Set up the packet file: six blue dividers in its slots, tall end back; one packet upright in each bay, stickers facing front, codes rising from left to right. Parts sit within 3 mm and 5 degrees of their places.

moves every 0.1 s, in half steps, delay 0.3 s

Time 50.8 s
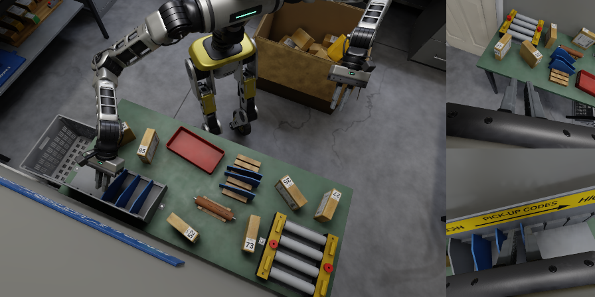C567 R407717305474573437408499538014e404686409 L600680365482568429403500525014e642649468

R611496518500462500500
R612496517500462500500
R612494517501462499500e497486486
R613494518500462497500e497482480
R613494521499462499500
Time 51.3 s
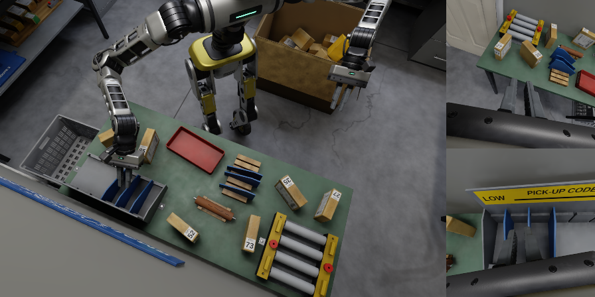C567 R431716308492573432401499511014e404687409 L600680365482568429403500525014e642649468

R613496521500462500500
R612494519500462500500
R612494519501462499500
R612494519501460499500
R611494521501460499500
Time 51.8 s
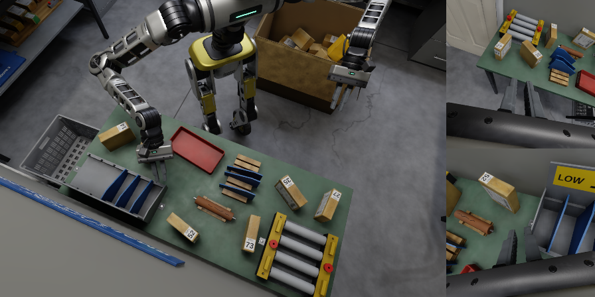C567 R462715313516573434403499475014e405682401 L600680365482568429403500525014e642649468

R612494522500462500500
R612494522499462499500
R613494521500462497500
R611496521501462499500
R602496521500464500500
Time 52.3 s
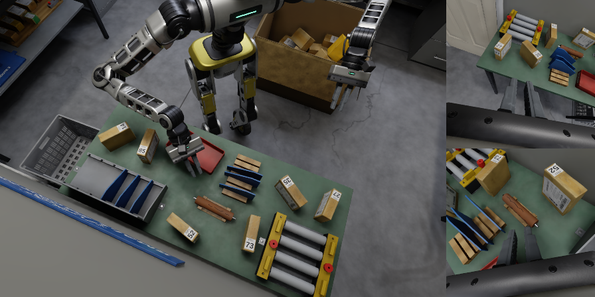C567 R493713319538573444418499443014e414687388 L600680365482568429403500525014e642649468

R589496520500466500500
R565498516501468499500
R547502512501470499500
R547514509499476499500
R554528508499482499500
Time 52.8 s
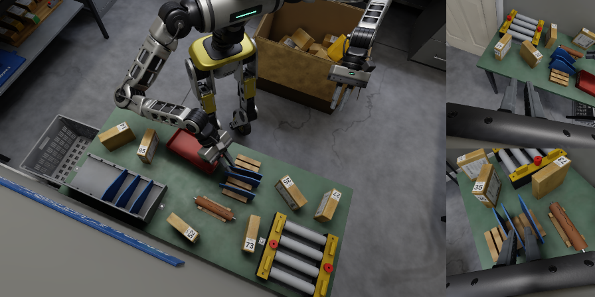C567 R520713324555573460442500419014e430694378 L600680365482568429403500525014e642649468

R545536505500484500500
R528538502500484500500
R511524500
hold
R499500501
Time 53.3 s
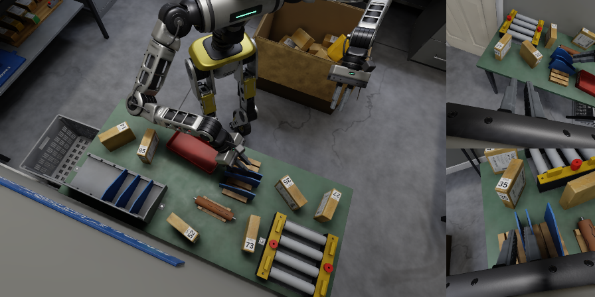C567 R532719326562573472460500409014e437697376 L600680365482568429403500525014e642649468

hold
R500502500
R506514497
R513528496
R515534493
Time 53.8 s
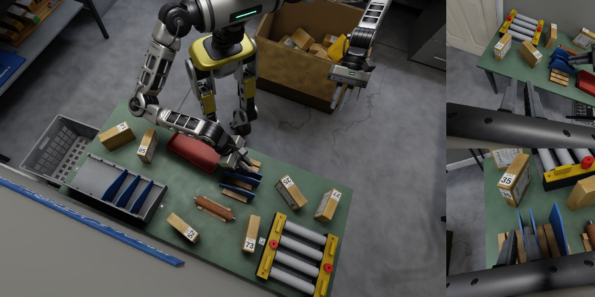C567 R533721326563573474462500408014e438697376 L600680365482568429403500525014e642649468

R515536493
R515534495501500501500
R514530497
R508516497
R501506499
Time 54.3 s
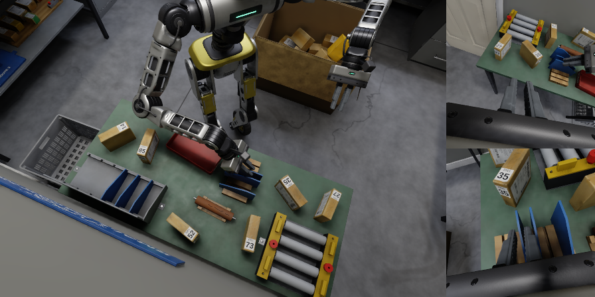C567 R536729325563573474462500408014e442701376 L600680365482568429403500525014e642649468

hold
R500500500501500499486
hold
hold
hold
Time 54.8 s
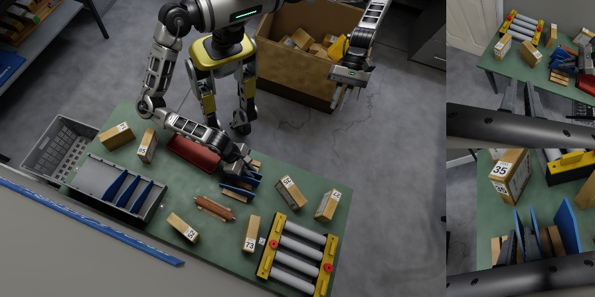C567 R538732324563573475462501408013e443701377 L600680365482568429403500525014e642649468

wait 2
R500478500
R500452500
R500428500 L500500500
R500420500
R499428499
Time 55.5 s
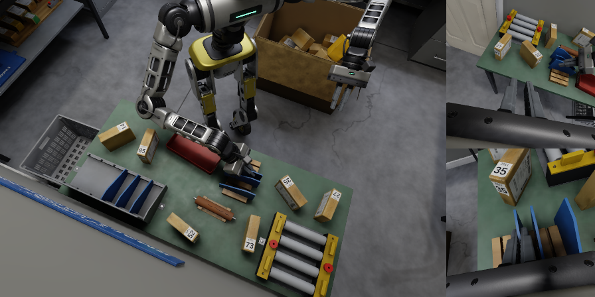C567 R538729324563573475462501408003e443700375 L600680365482568429403500525014e642649468

R497444497500502500500
R489446497500508500500
R477444495500516500500
R467456491500518500500
R459474488500518500500
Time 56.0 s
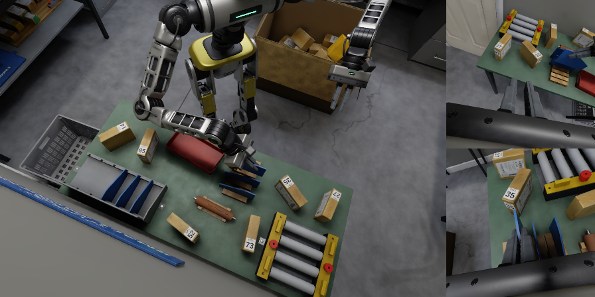C567 R537711324563573474460501408003e443694370 L600680365482568429403500525014e642649468

R440488484500524500500
R420496482500528500500
R405498478500530500500
R395500476500530500500e430480538
R391500475500530500500
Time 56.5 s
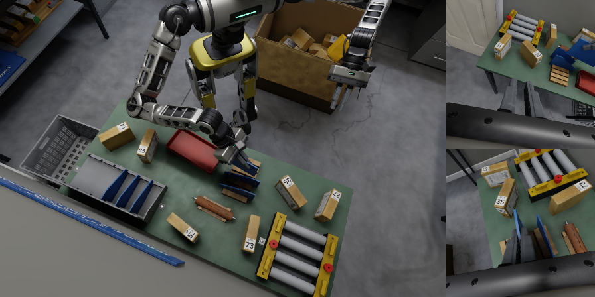C567 R525702321556573462443501418003e433690373 L600680365482568429403500525014e642649468

R388502478500532500500
R387500479501532501500
R387500482501532501500
R388500486499532501500e446460553
R390500491499530501500e463492559
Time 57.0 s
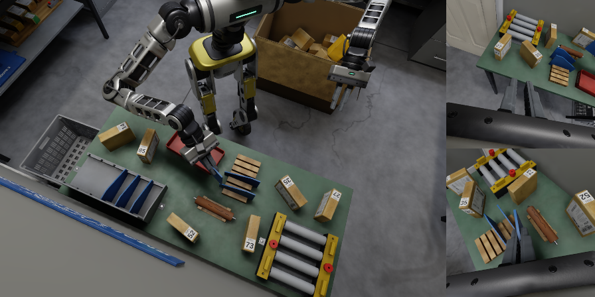C567 R496702315543573447422501437003e413681384 L600680365482568429403500525014e642649468

R387500493500530500500e478520563
R384502496500532500500
R383504501501534501500
R381504505501534501500
R381502508501532501500
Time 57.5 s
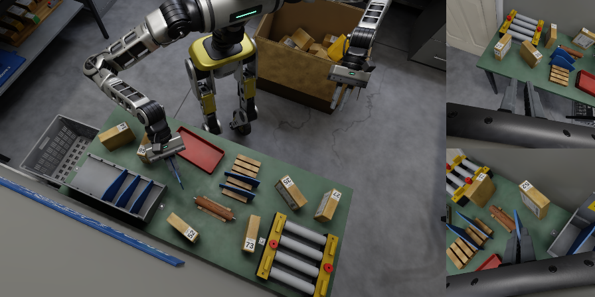C567 R465702312527573437408501462003e404680401 L600680365482568429403500525014e642649468

R383504512501532501500
R384504516501532501500
R384504519500534500500
R387504519500534500500
R393504516501532501500
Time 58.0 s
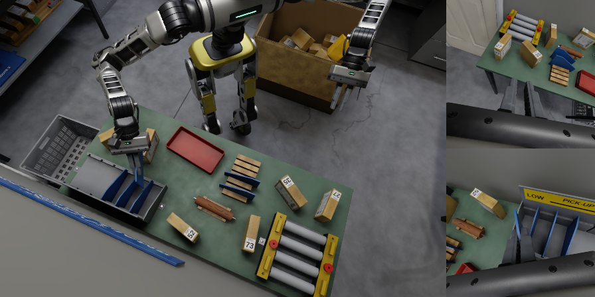C567 R434702314507573432400501491003e405689414 L600680365482568429403500525014e642649468

R413508513501530501500
R432516507500530500500
R441532495500526500500
R442546485500522500500
R457550484500518500500e503504494
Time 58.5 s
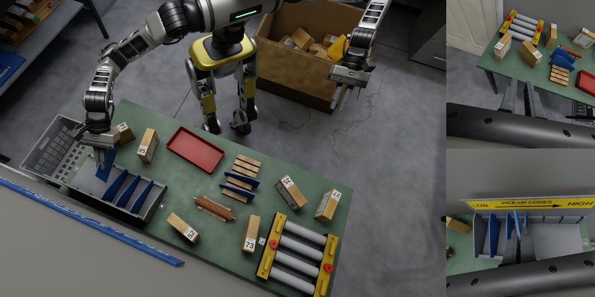C567 R406703319487574434402501521003e406692420 L600680365482568429403500525014e642649468

R477544483500514500500
R491524489499508501500
hold
hold
hold
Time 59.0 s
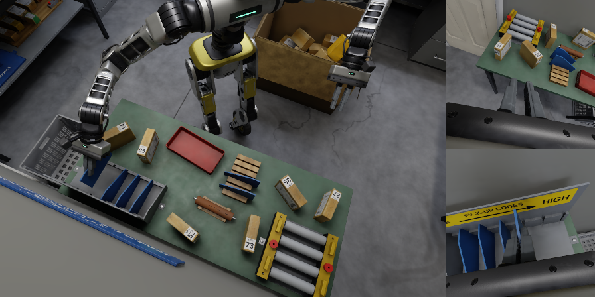C567 R395714315475574437407501537003e407694419 L600680365482568429403500525014e642649468

R494508486503500500500
R488516475
R490522476
R496528487
R500532494
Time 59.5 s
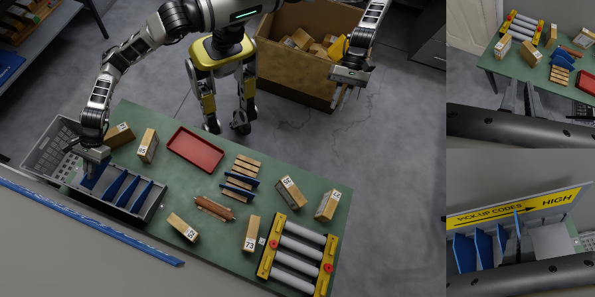C567 R394716312474574438407500538003e407693416 L600680365482568429403500525014e642649468

R500534497
R500536500
R500534500
R500532500
R500528500
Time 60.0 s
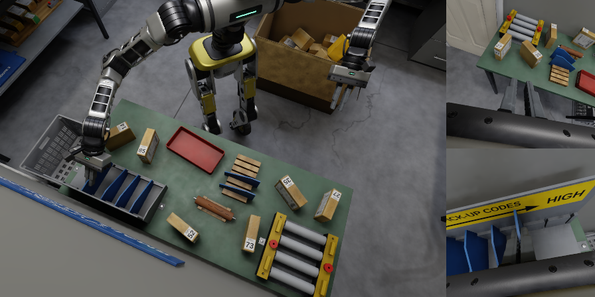C567 R393725310474574437407500538003e409695416 L600680365482568429403500525014e642649468

R500526500
R500522500
R500512500
R500504500
hold
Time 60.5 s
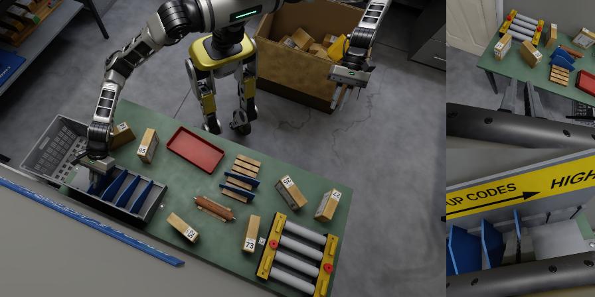C567 R393732310474574438407500538003e410697416 L600680365482568429403500525014e642649468

hold
R500504500500500500511
hold
hold
R500498500
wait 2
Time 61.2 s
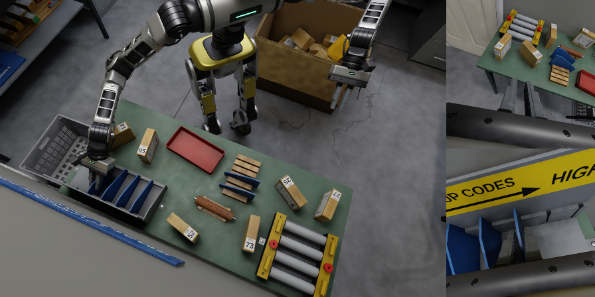C567 R393733310474574437407500538014e410698416 L600680365482568429403500525014e642649468

hold
R506482514
R510464527
R512450531500498500500
R512446528500494500500
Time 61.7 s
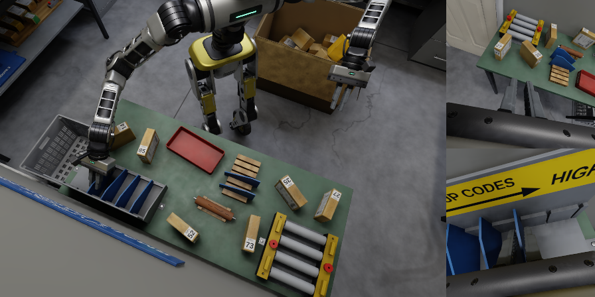C567 R394731311474574437407500538014e410697418 L600680365482568429403500525014e642649468

R512452520500490500500
R513460510500488500500
R527460504500488500500
R544462504500486500500
R547474503500480500500
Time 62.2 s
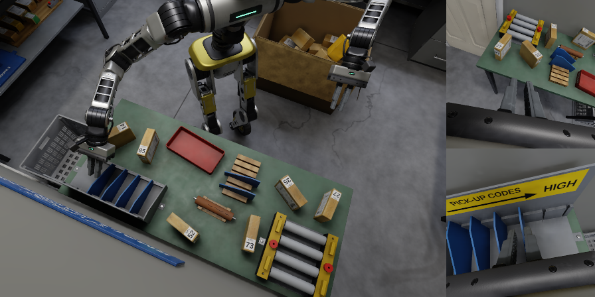C567 R397719318478573436405500532014e408695423 L600680365482568429403500525014e642649468

R547488501499476499500
R565496499497472500500
R592500500499470501500
R608500501500468500500e496494493
R615500500499466499500e495492485
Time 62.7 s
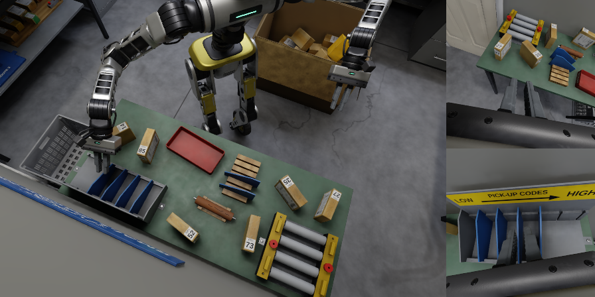C567 R411713318491573432401500513014e407693424 L600680365482568429403500525014e642649468

R616500501499466499500e495494479
R616500501499466499500e497494472
R616498501499466499500e498490465
R615498502499466499500e499488458
R615498502499466499500e501486450
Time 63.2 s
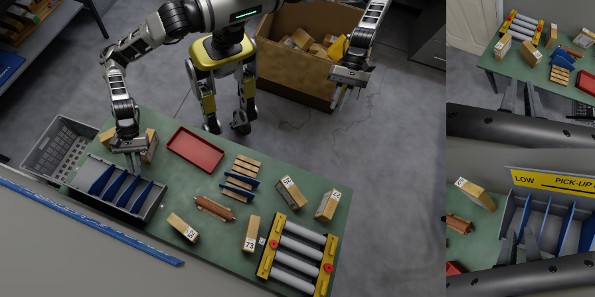C567 R441713318513572432402500482014e406692419 L600680365482568429403500525014e642649468

R615500502499466499500e505484443
R616500504499466499500e507484438
R616498504499466499500
R613498504499466499500
R613498504499466499500
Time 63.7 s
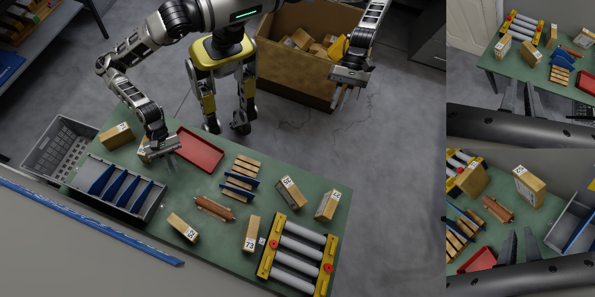C567 R473712318534571438412500452014e407688404 L600680365482568429403500525014e642649468

R615498502499466499500
R616498504500466497500
R610498504500466497500
R599498504497468497500
R575500506499470499500
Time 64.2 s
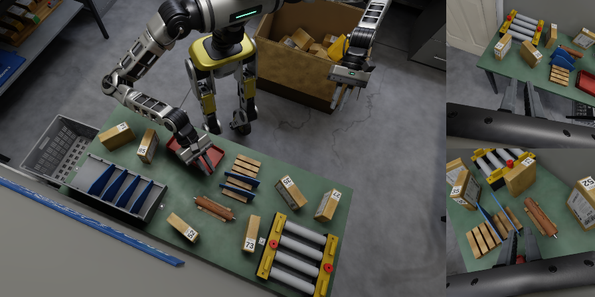C567 R504712319552570451432500427014e419692387 L600680365482568429403500525014e642649468

R554506505500470497500
R551516502500476497500
R557528499499484499500
R547538498500488500500
R528538500500488500500
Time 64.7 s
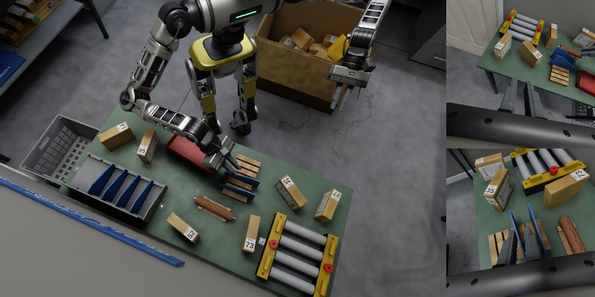C567 R524714320565569467454500411014e432696378 L600680365482568429403500525014e642649468

R511524500
R503508500499498499500
hold
hold
R504512496
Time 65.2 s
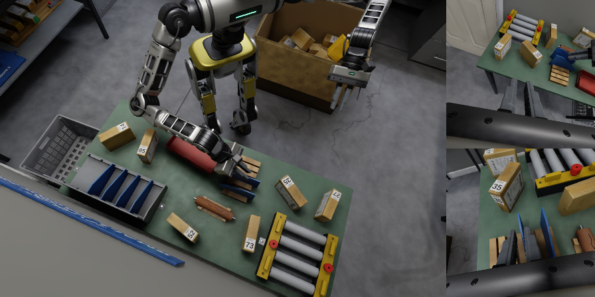C567 R531721320567568472462500408014e438699377 L600680365482568429403500525014e642649468

R511524494
R517530494
R515530493
R514528494
R513524496
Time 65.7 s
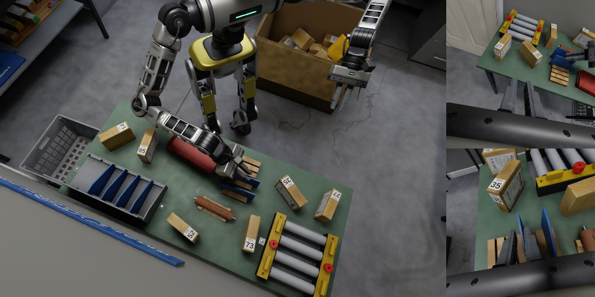C567 R533725319567568472462500408014e440701377 L600680365482568429403500525014e642649468

R507514498
R501506499
hold
R500500500500500500486
hold
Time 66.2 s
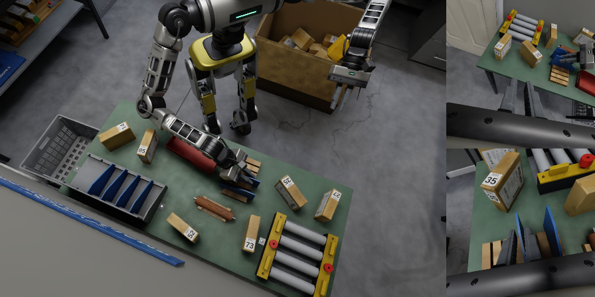C567 R536730318567568472462500408014e443702378 L600680365482568429403500525014e642649468

hold
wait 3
R500476500
R500452500
R499432499
R500420500
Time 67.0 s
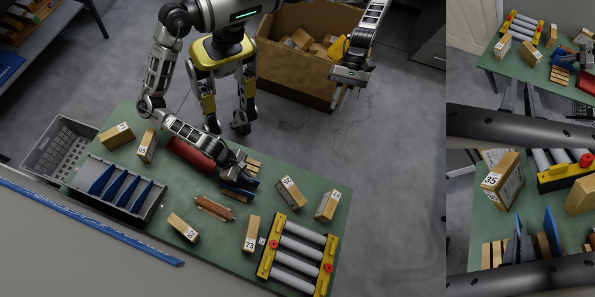C567 R536730318567568472462500408003e443702377 L600680365482568429403500525014e642649468

R500410500
R500410500e511476474
R499408499500506500500
R493410499501512499500
R474422495500516500500
